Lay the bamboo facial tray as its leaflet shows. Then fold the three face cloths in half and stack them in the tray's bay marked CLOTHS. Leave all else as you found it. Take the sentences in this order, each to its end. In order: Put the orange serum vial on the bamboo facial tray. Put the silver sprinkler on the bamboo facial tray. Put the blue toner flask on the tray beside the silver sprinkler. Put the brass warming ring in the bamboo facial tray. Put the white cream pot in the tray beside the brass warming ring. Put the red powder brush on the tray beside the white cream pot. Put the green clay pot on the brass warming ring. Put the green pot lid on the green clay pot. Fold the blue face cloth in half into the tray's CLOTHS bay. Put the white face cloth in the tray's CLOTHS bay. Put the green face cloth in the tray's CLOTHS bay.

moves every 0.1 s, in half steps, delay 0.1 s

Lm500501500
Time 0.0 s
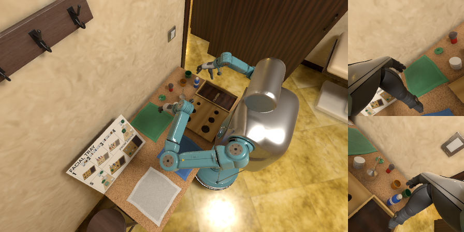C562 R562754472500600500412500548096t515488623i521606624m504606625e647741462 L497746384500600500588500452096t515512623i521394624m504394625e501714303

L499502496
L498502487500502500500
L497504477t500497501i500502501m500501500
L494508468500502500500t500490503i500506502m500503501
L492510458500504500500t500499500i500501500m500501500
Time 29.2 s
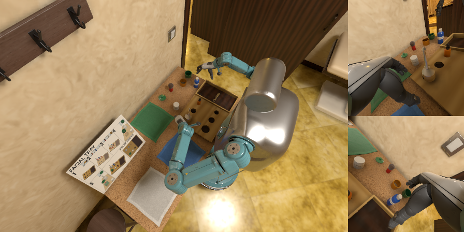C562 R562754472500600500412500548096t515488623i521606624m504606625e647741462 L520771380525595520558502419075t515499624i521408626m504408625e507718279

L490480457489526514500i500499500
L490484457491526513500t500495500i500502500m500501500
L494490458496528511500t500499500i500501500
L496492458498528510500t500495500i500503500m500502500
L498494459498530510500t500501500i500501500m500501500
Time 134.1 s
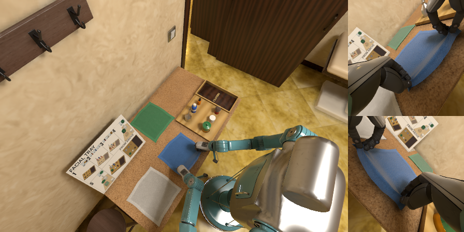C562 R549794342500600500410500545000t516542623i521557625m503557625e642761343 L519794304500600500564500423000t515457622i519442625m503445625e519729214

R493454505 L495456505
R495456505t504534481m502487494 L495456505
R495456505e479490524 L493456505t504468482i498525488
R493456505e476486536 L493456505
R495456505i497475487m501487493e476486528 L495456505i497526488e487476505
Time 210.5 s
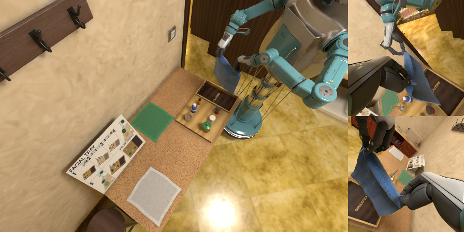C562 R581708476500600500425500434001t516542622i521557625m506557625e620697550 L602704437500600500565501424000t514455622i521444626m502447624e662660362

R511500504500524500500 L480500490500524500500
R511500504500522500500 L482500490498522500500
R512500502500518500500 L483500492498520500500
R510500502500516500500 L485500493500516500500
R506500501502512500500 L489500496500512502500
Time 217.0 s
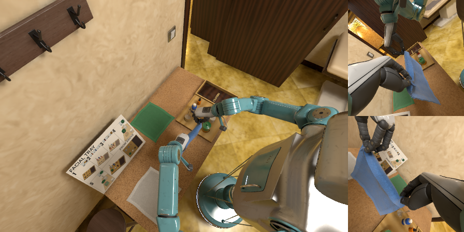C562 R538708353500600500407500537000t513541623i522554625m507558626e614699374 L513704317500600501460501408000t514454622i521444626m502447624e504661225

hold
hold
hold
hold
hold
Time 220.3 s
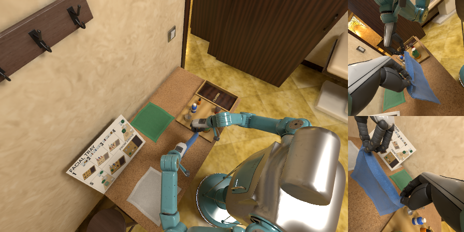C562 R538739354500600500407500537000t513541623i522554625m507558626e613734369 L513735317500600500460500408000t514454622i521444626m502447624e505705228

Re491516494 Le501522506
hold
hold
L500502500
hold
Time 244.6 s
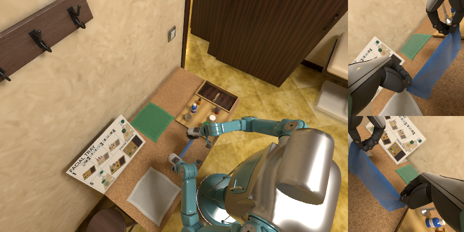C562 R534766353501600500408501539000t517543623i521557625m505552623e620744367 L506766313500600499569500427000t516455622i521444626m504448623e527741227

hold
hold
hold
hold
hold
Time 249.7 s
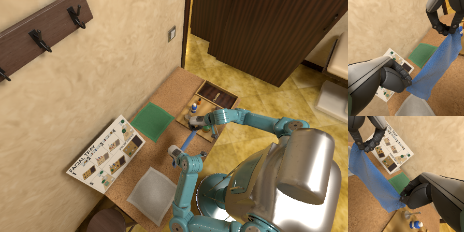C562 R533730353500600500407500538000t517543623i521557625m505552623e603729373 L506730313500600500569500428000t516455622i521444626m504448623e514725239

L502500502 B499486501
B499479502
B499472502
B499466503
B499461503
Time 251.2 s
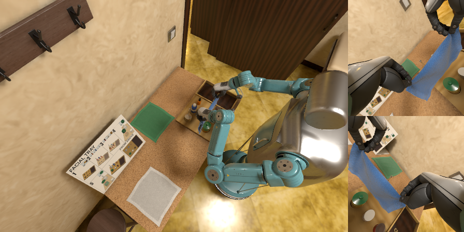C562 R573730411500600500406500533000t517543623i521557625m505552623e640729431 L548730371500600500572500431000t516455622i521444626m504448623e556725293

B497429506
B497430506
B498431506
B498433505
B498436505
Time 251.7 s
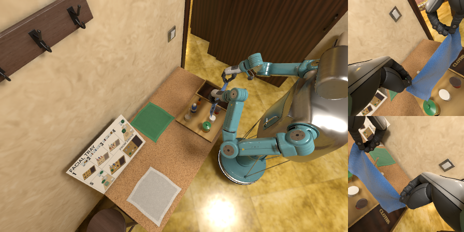C562 R593730442500600500405500531000t517543623i521557625m505552623e659729463 L569730401500600500574500433000t516455622i521444626m504448623e579725324

B498439505
B498443505
B498447505
B499452504
B499457503
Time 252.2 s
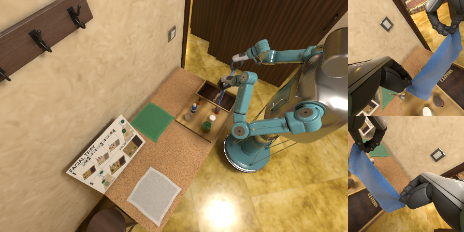C562 R610730470500600499404500529000t517543623i521557625m505552623e677729495 L586730428500600499575500434000t516455622i521444626m504448623e600725354

B499462503
B499468503
B499475502
B499481502
B499487501
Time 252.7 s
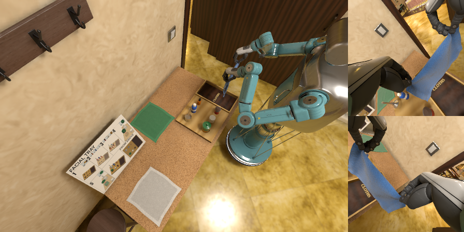C562 R618730483500600499404500528000t517543623i521557625m505552623e685729509 L595730441500600499576500435000t516455622i521444626m504448623e609725367

hold
B501497504
B503492513
B506483525
B508474537
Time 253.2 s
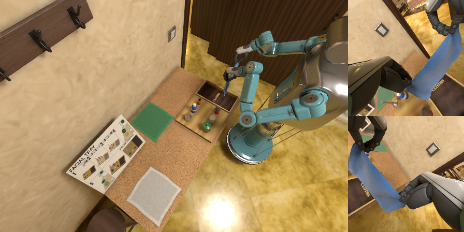C562 R616730483500600500403500525000t517543623i521557625m505552623e682729513 L595730441500600500579500438000t516455622i521444626m504448623e612725368

L501500504500500500500 B511467547
B513462555
B516458563
B517454569
B518451574
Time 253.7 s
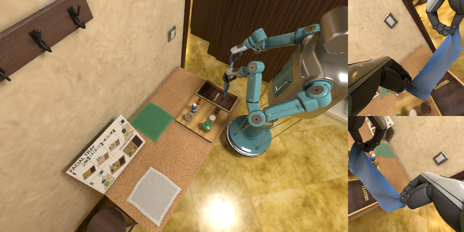C562 R605730484500600500400500503000t517543623i521557625m505552623e662729527 L593730437500600500590500457000t515455622i521444625m504448623e626725370

B519450576
L500500500 B520450576
B519450574
B518453571
B516456566
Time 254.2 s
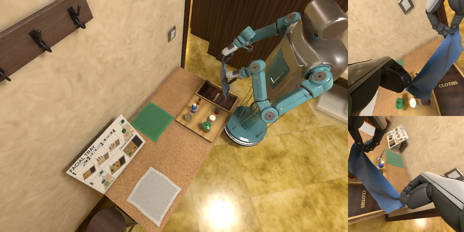C562 R590730480500600500403500474000t518543623i521557625m505552623e633729537 L593730433500600500599500485000t515455622i521445625m504448623e644725377

B514461559
B512467550
B510473541
Li498526487 B507480530
B504487519
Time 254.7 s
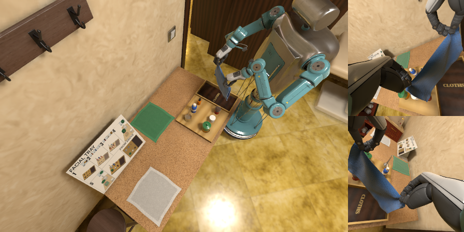C562 R582730475500600500410500457000t518543623i521557625m505552623e614729540 L593730429500600500600500503000t515455622i521445625m504448623e653725384

hold
Lm500510495
Lt505468481
hold
hold
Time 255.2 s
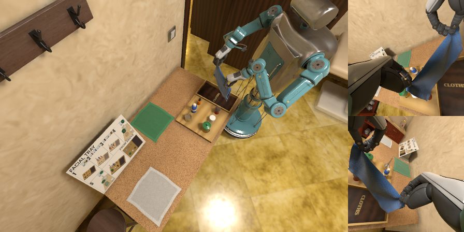C562 R581730475500600500410500456000t518543623i521557625m505552623e613729540 L593730428500600500600500504000t515456622i522445626m502449623e654725384

hold
hold
hold
hold
hold
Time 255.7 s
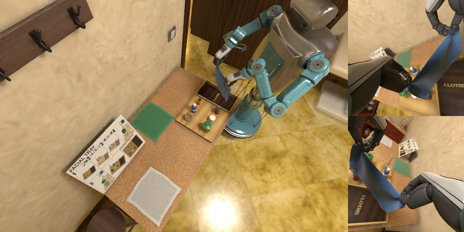C562 R581730475500600500410500456000t518543623i521557625m505552623e613729540 L593730429500600500600500504000t515456622i522445626m502450623e654725384

hold
hold
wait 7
R498502500500498500500 L502502500500498500500
R496504497500496500500 L504504501500496500500e502494490
R495506497500492500500 L508506502500492500500e503490486
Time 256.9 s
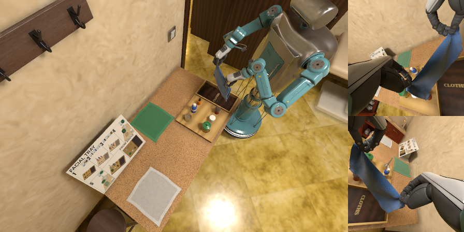C562 R581730475500600500411500455000t518543623i521557625m505552623e613729540 L593730429500600500600500505000t515456622i522445625m502450623e654725384

R495508497500490500500 L510508500500490500500e504492489
R493512496500488500500 L512510502500488500500e504498493
R489514494500484500500 L514512503500484500500e501498494
R487516491500480500500 L516516503500482500500e502494492
R487518491500480500500 L518518504500480500500e500492492
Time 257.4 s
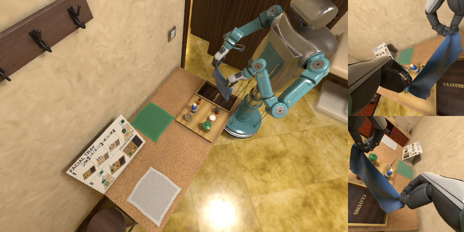C562 R579733473500600500417500445000t518543623i521557625m505552623e613729542 L596733429500600500599500517000t515456622i522446625m502450623e654723381

R488518489500478500500 L520518504500478500500e497490493
R486518489500478500500 L519518506500478500500e495488495
R486518489500478502500 L517518508500478500500e495488497
R488520487500478502500 L517520506500478498500e492490500
R488522487498478500500 L517520508500480498500e489480496
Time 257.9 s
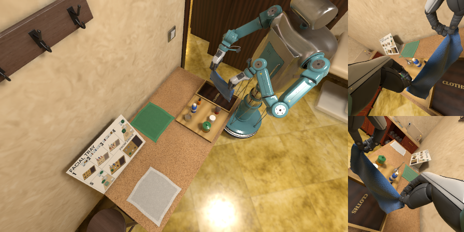C562 R575738470500600500430500429000t518543623i521557626m505551623e613730544 L601738431500600500593500536000t514455622i522446625m502449623e653721380

R487526485498478500500 L515526507500480500500e486468491
R485528485500480500500 L513528507500478500500e485466493
R485532483500480500500 L513532507500478500500e484472499
R486534481500478500500 L511534506500478500500e483476503
R488536481500478500500 L509534508500478498500e482480507
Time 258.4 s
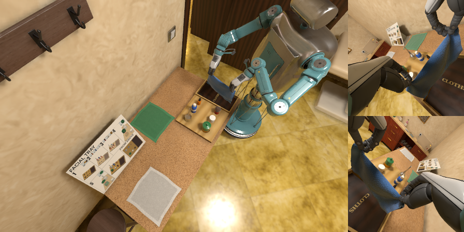C562 R572744467500600500443500418000t519543623i521557626m505551623e613730543 L605744432500600500585500552000t514455622i522446625m502449623e650714379

R489530483500480500500 L509530508500480498500e484484509
R491526484500482500500 L509528506500484500500e486486507
R493522486500486500500 L507524504500486500500e491490506
R492518490500490502500 L504518503500488500500e490494508
R495514493498492502500 L503512505500492500500e493496507
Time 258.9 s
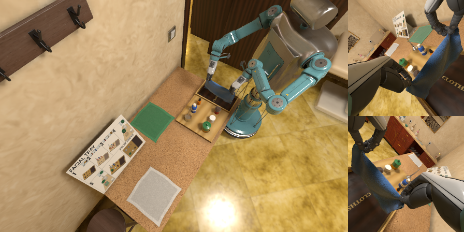C562 R569752462500600500459501409000t519543623i521557626m505551623e613730541 L607753434500600500575500566000t514455622i522446625m502449623e646710381

R497510495500494500500 L501508504500494500500e495498505
R499504496t502533481 L500504502e498498502
R500502498500498500500
L500500500
hold
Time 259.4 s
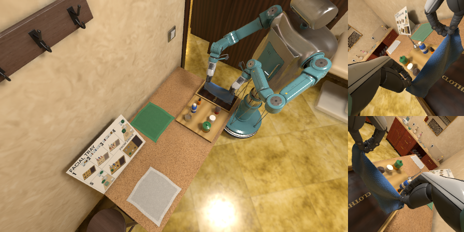C562 R568755461500600500463500407000t519543623i521557626m505551623e613730540 L607755434500600500572500570000t514455622i522446625m502449623e645710382

hold
hold
hold
hold
hold
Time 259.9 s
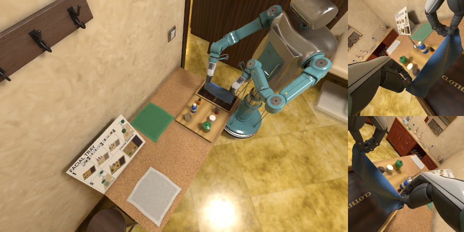C562 R568755461500600500463500407000t519543623i521557626m505551623e613730540 L607755435500600500572500570000t514455622i522446625m502449623e645710382

hold
hold
hold
hold
hold
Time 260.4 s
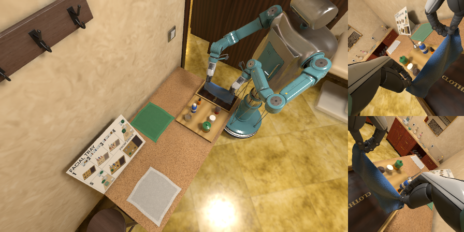C562 R568755461500600500463500407000t519543623i521557626m505551623e613730540 L607755435500600500572500570000t514455622i522446625m502449623e645710382

hold
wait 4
R498502498500502500500 L500502498
R497504495 L498504498502502500500e499488494
R495508495 L497506495e498482491
R493510494 L493508493e499486494
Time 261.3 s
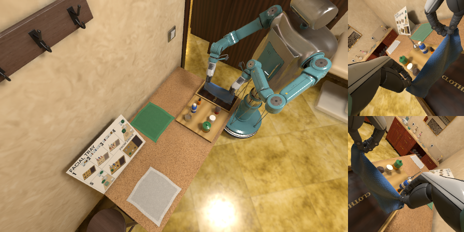C562 R568755460500600500462500407000t519543623i521557626m505551623e613730539 L607755434500600500572500569000t514455622i522446625m502449623e645708381

R491512492 L492510490e499486494
R490514490 L492512490e499486494
R488518487 L490514488e501488494
R486520487 L490516488e501490494
R488522487 L490518488e503496495
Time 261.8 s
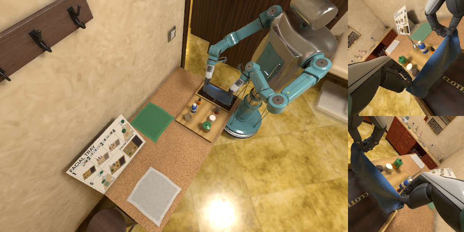C562 R565759458500600500462500407000t519543623i521557626m505551623e613729536 L605758432500600500572500569000t514455622i522446625m502449623e645704379

R490522490 L492520490e505504497
R493524494 L495522493e504508499
R498526500 L498526498e504512503
R502526502 L502526502e500512508
R503524505 L505526507500500502500
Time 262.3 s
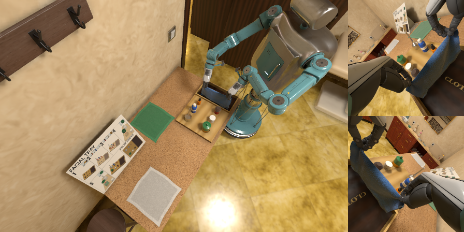C562 R563766456500600500462500407000t519543623i521557626m505551623e614730534 L603765430500600500572500569000t514455622i522446625m502449623e646706379

R505528507 L505526507
R503526507 L503526505
R502524502 L502524502
R502522500 L502520502
R502518500 L502518500
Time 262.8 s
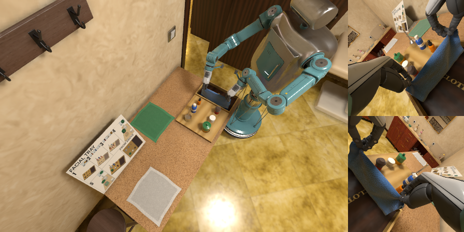C562 R564773457500600500462500407000t519543623i521557626m505551623e616733535 L604771431499600500572500569000t514455622i522446625m502449623e646710381

R500514500 L500514500
R500510500 L500510500
R500506500 L500506502
L500504500
hold
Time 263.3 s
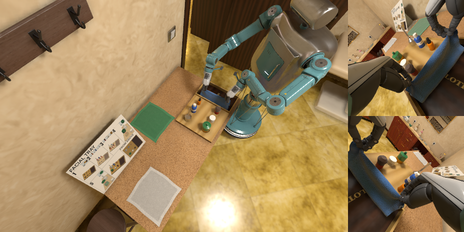C562 R564776457500600500462500407000t519543623i521557626m505551623e617734535 L604774431499600500572500569000t514455622i522446625m502449623e647711381

hold
hold
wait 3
R500502502 L502502502500500498500
R501506504 L501504504498500498500
R505508507 L503506507
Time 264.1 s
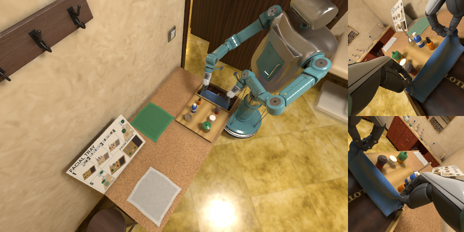C562 R564776458500600500462500407000t519543623i521557626m505551623e617734535 L604775432500600500572500569000t514455622i522446625m502449623e646712382

R507508507 L505508507
R506510509 L508510510
R508514512 L510514512
R509516514 L509516516
R511516517 L509516516
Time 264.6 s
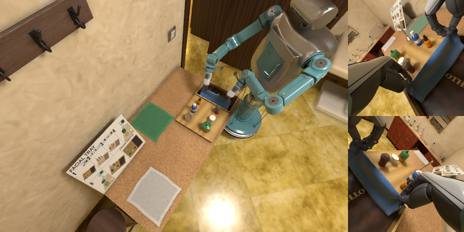C562 R566779461500600500462500407000t519543623i521557626m505551623e619736538 L606778435500600500572500569000t514455622i522446625m502449623e646714384

R511516517 L511518517
R511516517 L513518517
R511518517 L511518517e495508513
R511516517 L511518515
R511516517 L511518517
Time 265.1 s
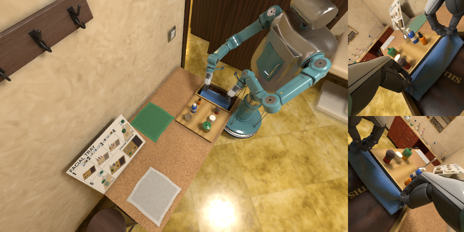C562 R569784465500600500462500407000t519543623i521557626m505551623e622739543 L609783439500600500572500569000t514455622i522446625m502449623e645718388

R511518517 L511516517
R511516515 L509516514
R509514514 L510514512
R506510511 L508512510
R504510509 L507510507
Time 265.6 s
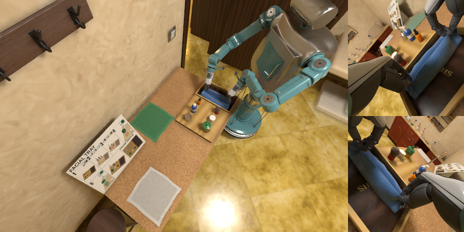C562 R572788469500600500462500407000t519543623i521557626m505551623e625741547 L612787443500600500572500569000t514455622i522446625m502449623e646721391

R505508507 L505508505
R503504505 L503504505
R502502502 L502502502
hold
hold
hold
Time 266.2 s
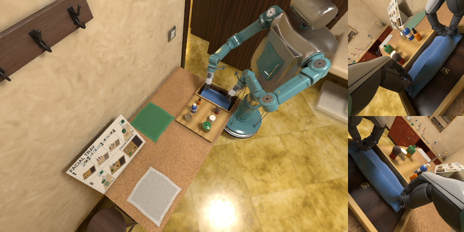C562 R573789470500600500462500407000t519543623i521557626m505551623e625742548 L613788443500600500572500569000t514455622i522446625m502449623e646722392

hold
R500500500500502500500 L500502502
R502502502 L502502502
R503504505 L503504505502500500500
R505506507 L505506505
R505506507 L505508507
R505508507 L505508507
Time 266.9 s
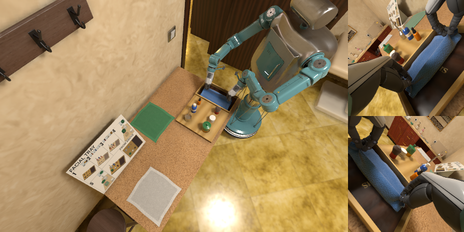C562 R573790471500600500461500408000t519543623i521557626m505551623e626742549 L613789444500600500572499569000t514455622i522446625m502449623e646723393

R505508507 L505508507
R505508507 L505508507
R505506505 L505508507
R505506505 L505508507
R505508507 L505508507
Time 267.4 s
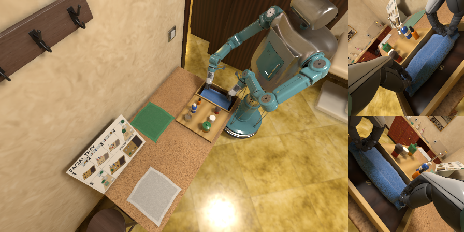C562 R575792473500600500461500408000t519543623i521557626m505551623e628743551 L615791446500600500572500569000t514455622i522446625m502449623e646725395

R505508507 L505508507
R505508507 L505508507
R505508507 L503508505
R505508507 L503508505
R505506507 L505508507
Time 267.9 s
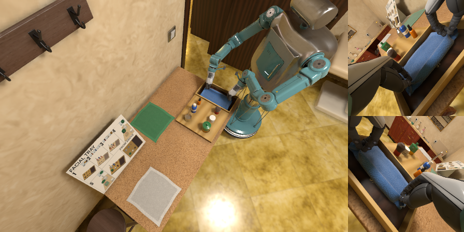C562 R576794475500600500461500408000t519543623i521557626m505551623e629744553 L616793448500600500572500569000t514455622i522446625m502449623e647726397

R505508507 L507510507e496502509
R505508507 L505510505
R503508507 L503508505
R503508507 L505508505
R503508507 L505508505
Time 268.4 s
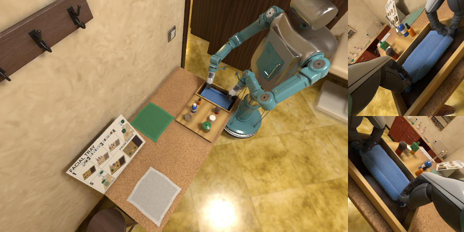C562 R577796477500600500461500408000t519543623i521557626m505551623e630744554 L617796450500600501572500569000t514455622i522446625m502449623e646727398

R503506505 L503508505
hold
R502502502
hold
hold
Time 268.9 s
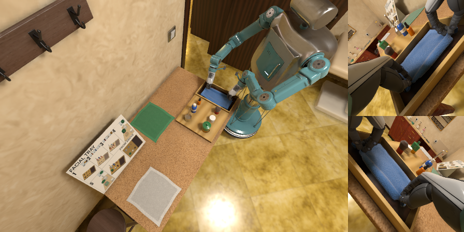C562 R578797477500600500461500408000t519543623i521557626m505551623e631745555 L617797451500600500572500569000t514455622i522446625m502449623e647728399

hold
R498498500 L500498498
R496496497500498500500 L499494496
R495492495 L497490495
R495490495 L497488493
R495490497 L497490493
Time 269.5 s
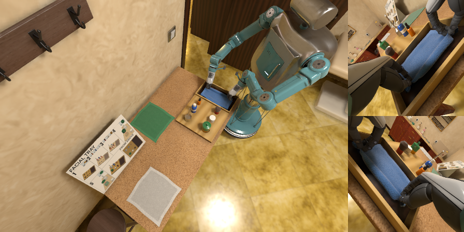C562 R577796477500600500462500407000t519543623i521557626m505551623e630744554 L617795450500600500572500569000t514455622i522446625m502449623e646727398

R496492497 L499492496
L498496498
hold
hold
hold
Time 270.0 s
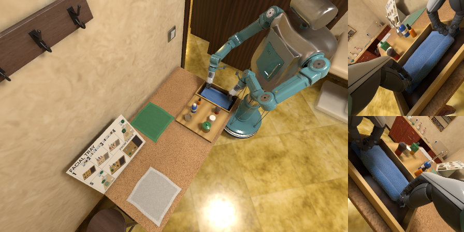C562 R576794476500600500462500407000t519543623i521557626m505551623e629744554 L617794449500600500572500569000t514455622i522446625m502449623e646727397

Rt501529484i499476488m499495497 Lt506472485i498522489m503506497
Rt499512494i500490495m499504500 Lt503490495i499507496m502497500
Rt497490501i500506499m499515502 Lt502512501i500491499m501486501
Rt496481502i501511500m500517503 Lt501521502i500485500m500484501
Rt496478502i500512500m500518503 Lt502525503i499484500m500482502
Rt498486501i500509501m500508501 Li499487500m501486502
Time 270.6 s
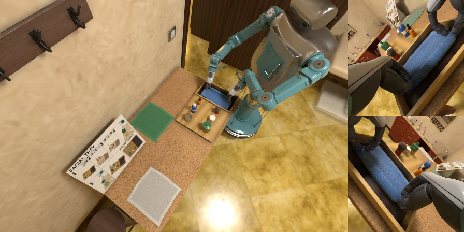C562 R576794476500600500462500407023t516529624i521567625m504567625e629744554 L617794449500600500572500569022t515471624i521433625m504434625e646727397

Rt500495500i500503500m500503500 Lt500506501i499492500m501490501
Rm500499500 Lt500499500
Rt500501500i500499500 Li499500500m501497500
Li500502500m501500500
Li500504500m500501500
Li500505500m500502500
